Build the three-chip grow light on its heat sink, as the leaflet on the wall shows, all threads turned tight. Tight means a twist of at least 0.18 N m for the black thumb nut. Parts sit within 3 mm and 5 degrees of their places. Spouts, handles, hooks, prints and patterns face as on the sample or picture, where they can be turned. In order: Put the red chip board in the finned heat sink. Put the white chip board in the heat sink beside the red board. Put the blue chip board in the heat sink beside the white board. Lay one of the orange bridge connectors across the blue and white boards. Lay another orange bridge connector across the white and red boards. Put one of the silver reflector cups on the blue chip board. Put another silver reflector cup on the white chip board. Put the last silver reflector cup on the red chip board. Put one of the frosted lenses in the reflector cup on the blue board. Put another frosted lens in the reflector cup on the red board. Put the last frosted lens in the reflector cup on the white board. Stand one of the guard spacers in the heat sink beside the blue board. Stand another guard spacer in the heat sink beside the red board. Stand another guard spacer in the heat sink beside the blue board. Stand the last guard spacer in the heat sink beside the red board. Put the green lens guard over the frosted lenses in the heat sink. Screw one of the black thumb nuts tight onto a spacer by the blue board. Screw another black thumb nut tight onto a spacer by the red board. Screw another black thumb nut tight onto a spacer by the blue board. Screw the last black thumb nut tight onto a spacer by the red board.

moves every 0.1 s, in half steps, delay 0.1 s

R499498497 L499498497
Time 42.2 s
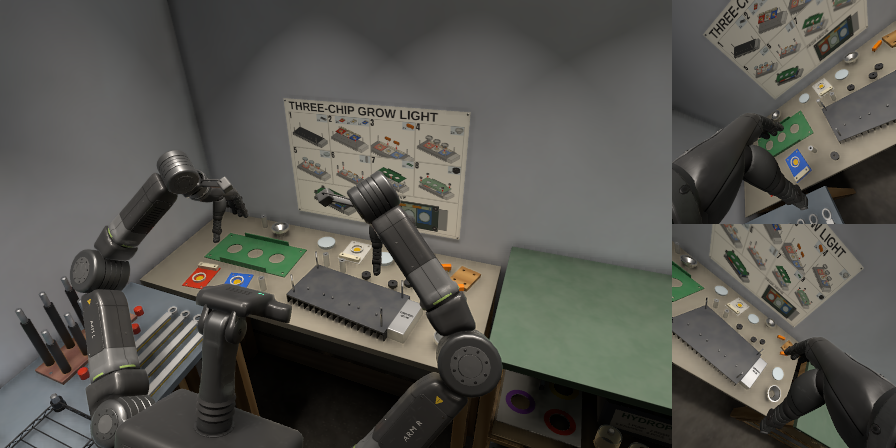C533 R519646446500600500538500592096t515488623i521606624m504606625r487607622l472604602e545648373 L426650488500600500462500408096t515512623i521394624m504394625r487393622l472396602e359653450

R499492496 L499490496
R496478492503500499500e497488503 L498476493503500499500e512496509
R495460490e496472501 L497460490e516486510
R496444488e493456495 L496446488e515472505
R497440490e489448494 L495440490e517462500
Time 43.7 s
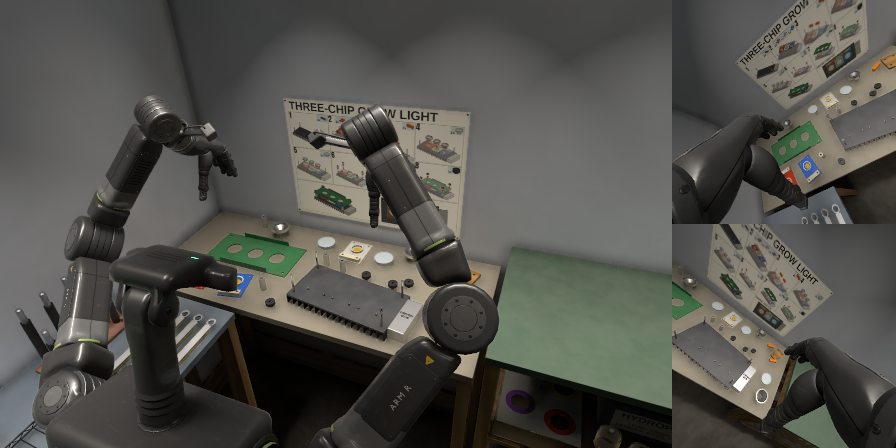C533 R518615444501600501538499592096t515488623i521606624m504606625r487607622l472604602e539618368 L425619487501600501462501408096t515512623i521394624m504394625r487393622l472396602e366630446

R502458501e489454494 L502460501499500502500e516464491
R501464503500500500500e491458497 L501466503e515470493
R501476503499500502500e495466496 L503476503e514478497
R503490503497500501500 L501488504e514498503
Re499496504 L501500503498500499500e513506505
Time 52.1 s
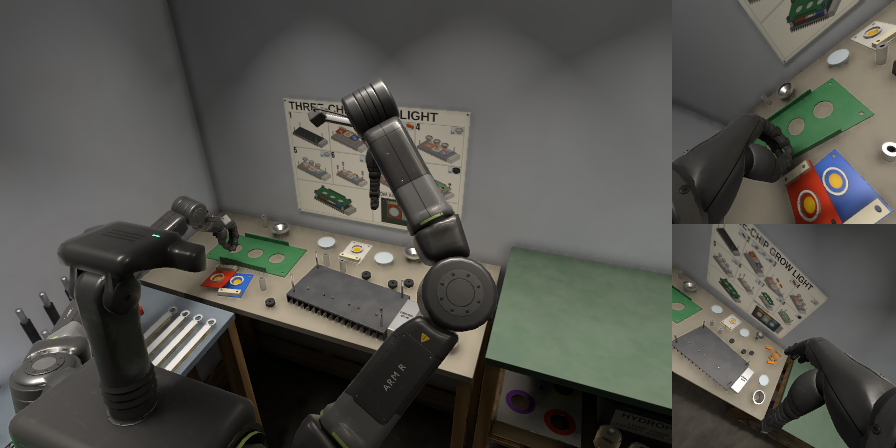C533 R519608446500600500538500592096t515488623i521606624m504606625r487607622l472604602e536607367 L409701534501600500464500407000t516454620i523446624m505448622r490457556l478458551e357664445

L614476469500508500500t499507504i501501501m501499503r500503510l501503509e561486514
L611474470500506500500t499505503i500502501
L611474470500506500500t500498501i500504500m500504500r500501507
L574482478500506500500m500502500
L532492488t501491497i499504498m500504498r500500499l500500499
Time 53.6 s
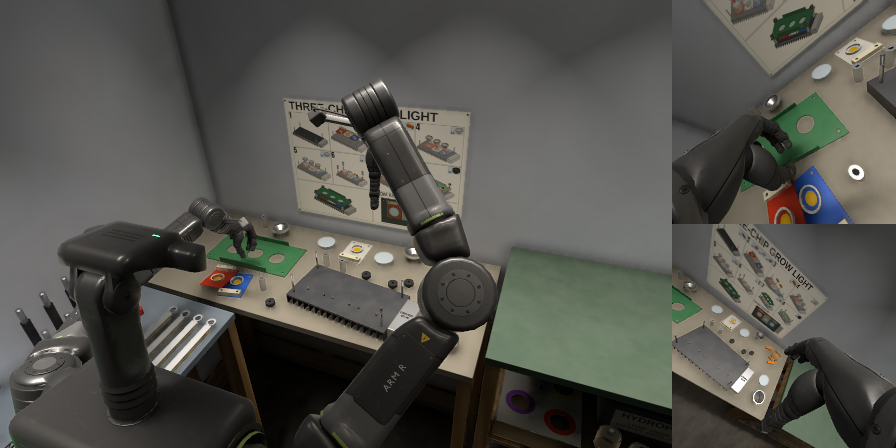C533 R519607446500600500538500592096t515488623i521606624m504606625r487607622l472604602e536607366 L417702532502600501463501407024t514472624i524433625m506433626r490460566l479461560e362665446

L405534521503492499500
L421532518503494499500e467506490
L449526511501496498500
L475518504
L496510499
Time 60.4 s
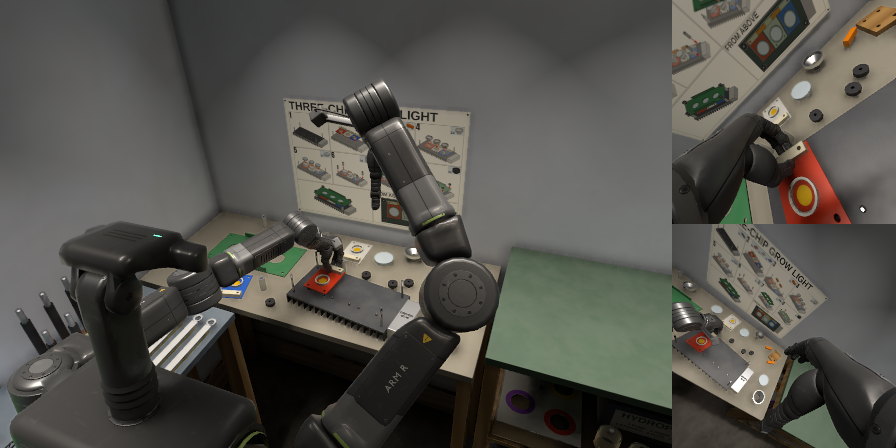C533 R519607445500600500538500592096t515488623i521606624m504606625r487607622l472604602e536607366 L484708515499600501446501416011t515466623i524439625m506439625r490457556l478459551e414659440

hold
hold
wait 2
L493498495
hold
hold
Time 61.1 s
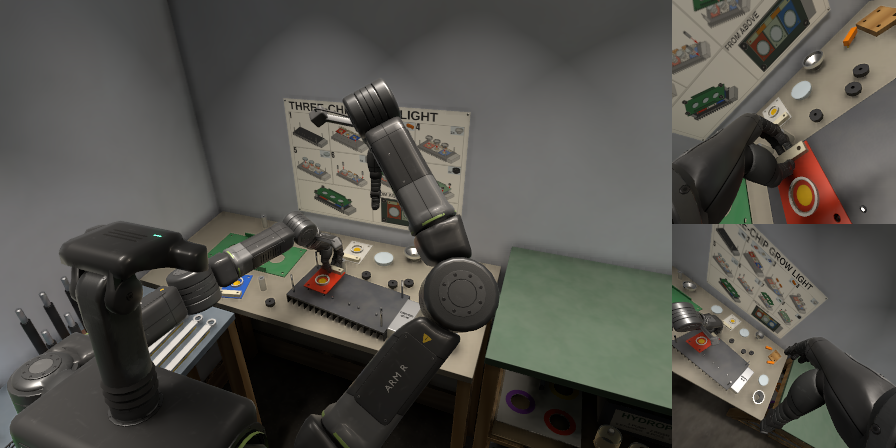C533 R519607445500600500538500592096t515488623i521606624m504606625r487607622l472604602e536607366 L484708515499600501446501416011t515466623i524439625m506439625r490457556l478459551e414659440

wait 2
L495498496
L495500496
L495504496
L498508495
L498510495
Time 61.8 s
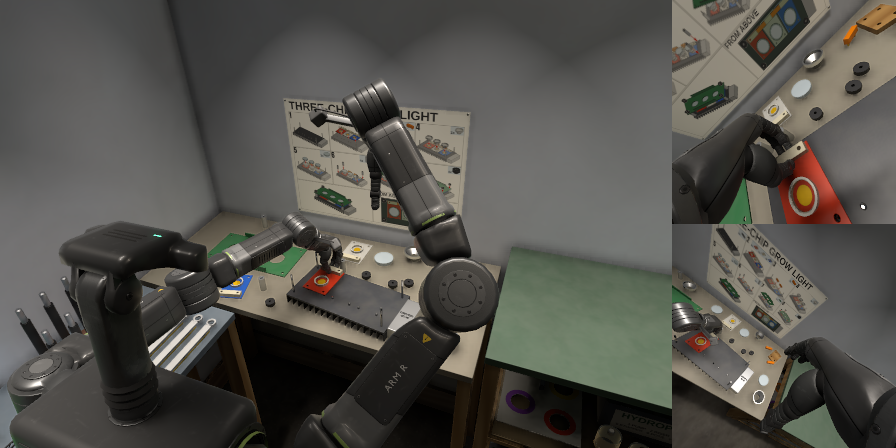C533 R519607445500600500538500592096t515488623i521606624m504606625r487607622l472604602e536607366 L484709515499600501446501416011t515466623i524439625m506439625r490457556l478459551e413660441

L497510497
L497506497
L497504497
hold
hold
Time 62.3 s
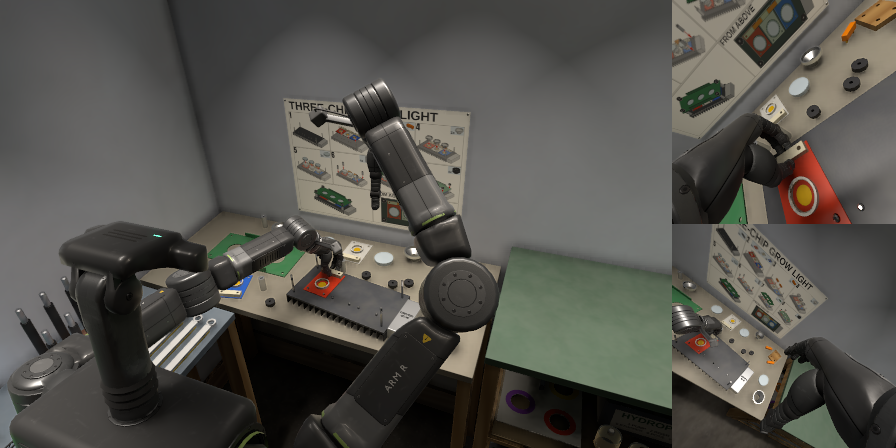C533 R519607445500600500538500592096t515488623i521606624m504606625r487607622l472604602e536607366 L484711515499600501446501416011t515465623i524439625m506439625r490457556l478459551e413661440

hold
Lt501491497i499505498m500505498
Lt500499500i500500501m500501500
L496498499t500501500i500499500m500499500
Lt500501500i500498500m500498500
Lt500501500i500498500m500497500
Lt500502500i500497500m500497500
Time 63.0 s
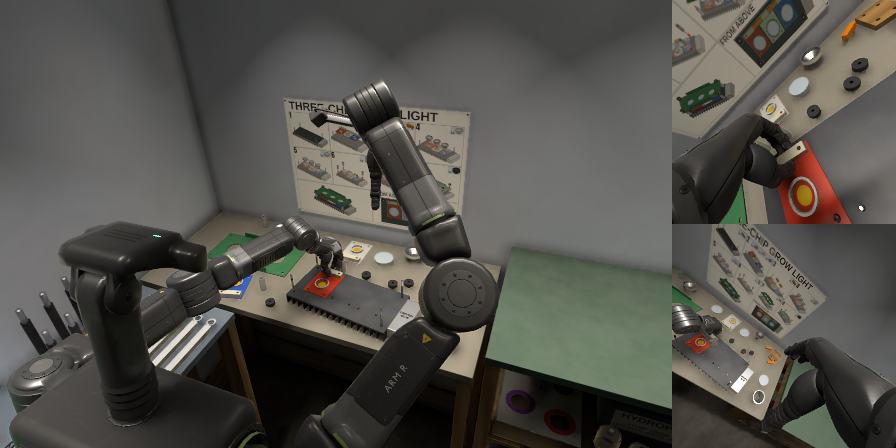C533 R519608445500600500538500592096t515488623i521606624m504606625r487607622l472604602e536607367 L484712515499600501446501416015t515467624i524437625m506437625r490457556l478459551e413661440

Lt500507500i500495500m500495500r500502504l500500502
Lt500509501l500501503
L497498497t500509501m500497500r500502507l501502506
Lt500507501
Lt500505500l500500503
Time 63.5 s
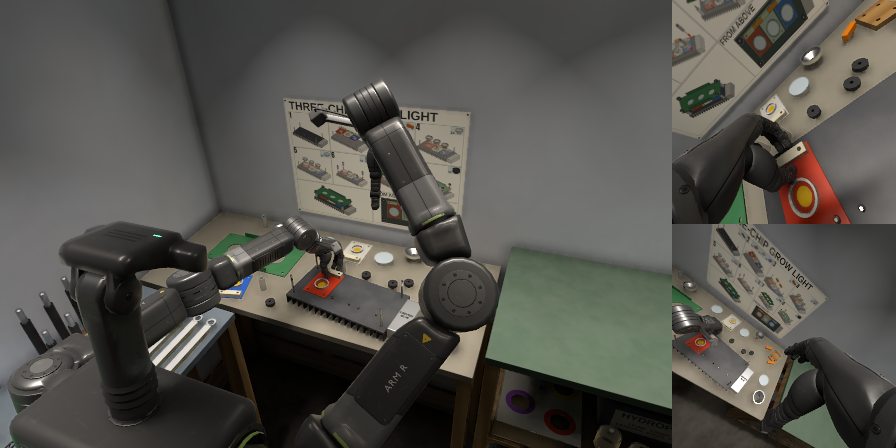C533 R519607445500600500538500592096t515488623i521606624m504606625r487607622l472604602e536607366 L484711515499600501446501416028t515475624i524432625m506432625r490459562l479460556e413661440

Lr500500502l500500502
L497496497r500500502l500500502
Lr500500502
L497488497t499501501
L495476496t500497500
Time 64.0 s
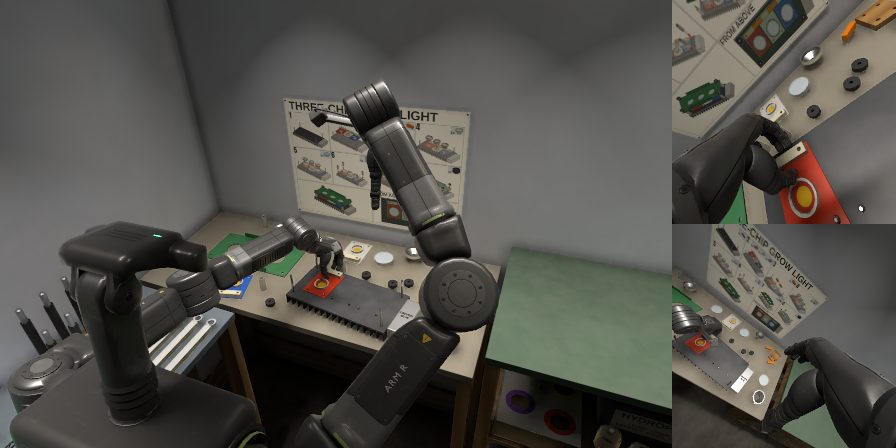C533 R519607446500600500538500592096t515488623i521606624m504606625r487607622l472604602e536607366 L484711515499600501446500416032t515479624i524432625m506431625r490459565l478461559e413661440

L490456486501502498500
L484438467t500497500
L474426448498500499500
L468422435t500499500e424480528
L466422430e429476521
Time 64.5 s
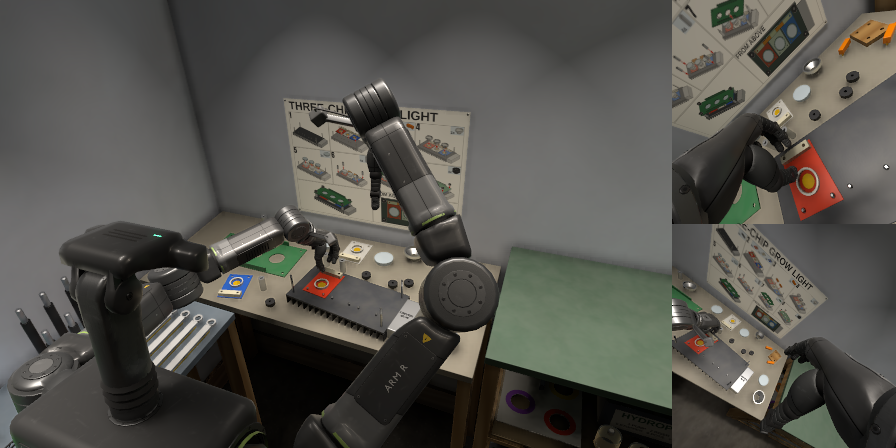C533 R519607445500600500538500592096t515488623i521606624m504606625r487607622l472604602e536607366 L481699508500600501446501416029t515476624i524432625m506431625r490459566l478461559e402659445

L465424426e437476515
L467424426e449476511
L468428431496500499500e457476508
L476448444
L484480462
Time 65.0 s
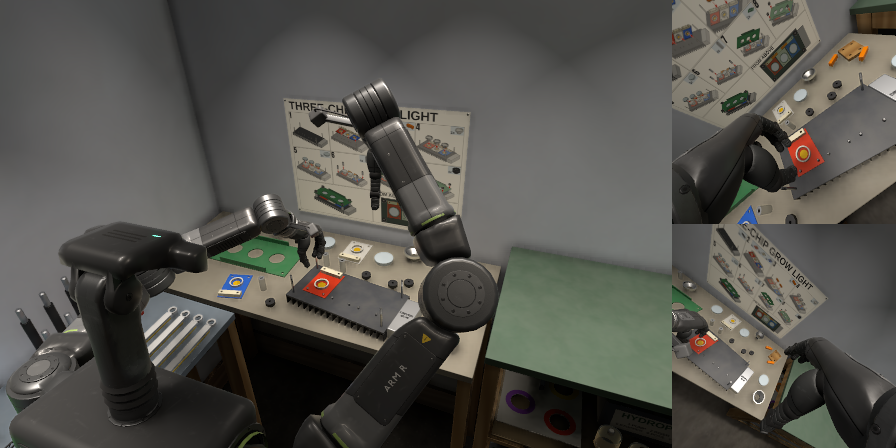C533 R519607445500600500538500592096t515488623i521606624m504606625r487607622l472604602e536607367 L473681491501600501446501416028t515475624i524432625m506431625r490459566l478461559e386653449

L492504480
hold
L499500497
hold
hold
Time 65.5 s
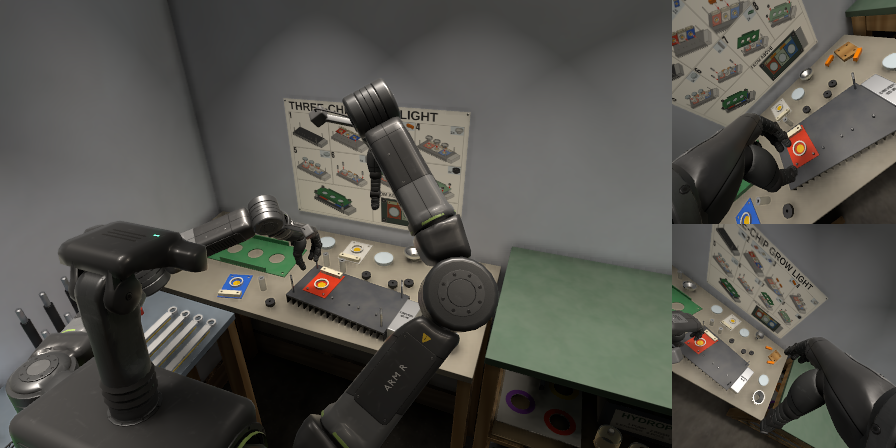C533 R519608446500600500538500592096t515488623i521606624m504606625r487607622l472604602e536607366 L471681488501600500446500416028t515475624i524432625m506431625r490459566l478461559e383653449

hold
hold
L500498500
hold
L500498500
hold
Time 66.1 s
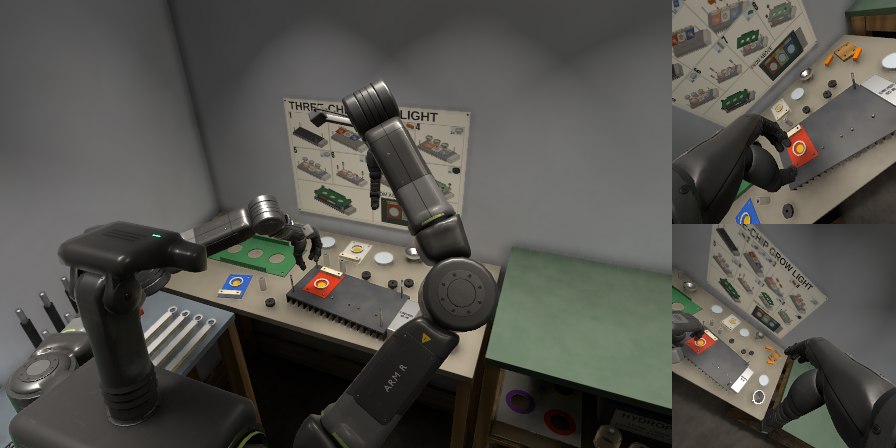C533 R519607446500600500538500592096t515488623i521606624m504606625r487607622l472604602e536607366 L472681488501600500446500416028t515475624i524432625m506431625r490459566l478461559e383653449

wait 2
B502498500
B508493500
B516485500
B525476500
B534468500
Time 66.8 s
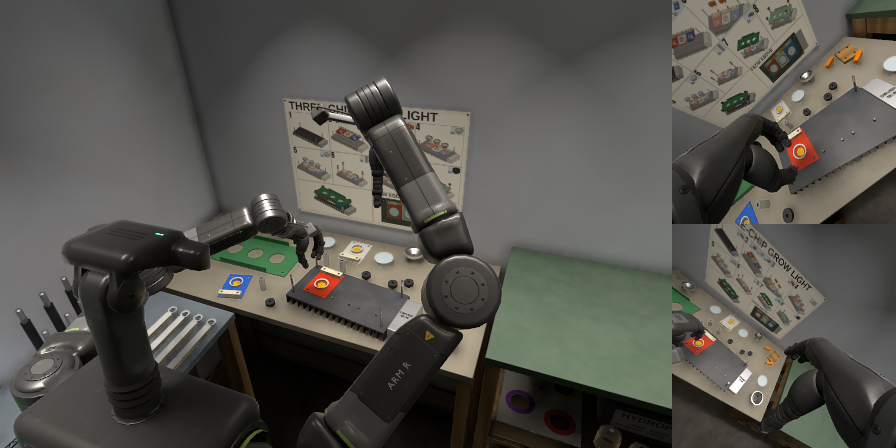C533 R521607447501600500538500592096t515488623i521606624m504606625r487607622l472604602e540607368 L474680489501600500446501416028t515475624i524432625m506431625r490459566l478461559e387653451

B541462500
B545459500
B547456501
B549454501
L497496497 B549454500
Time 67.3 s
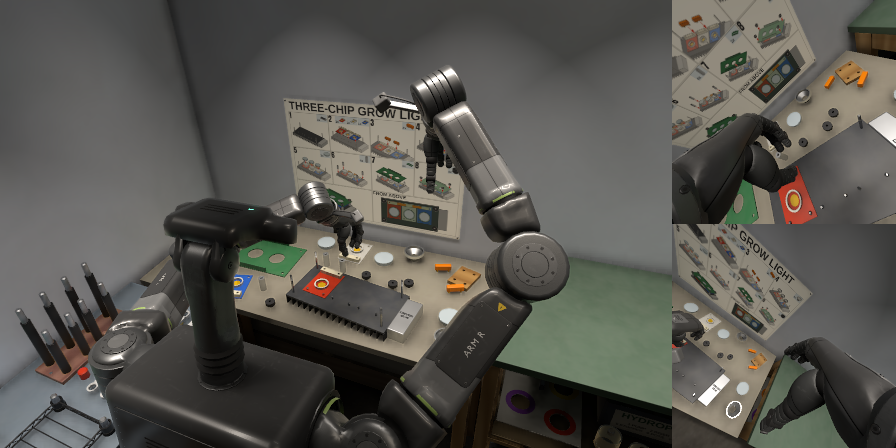C533 R549608460500600500538500592096t515488623i521606624m504606625r487607622l472604602e566607380 L502681502501600500446500416028t515475624i524432625m506431625r490459566l478461559e414653463

B549455500
B545458500
B540462500
B533469500
B525477500
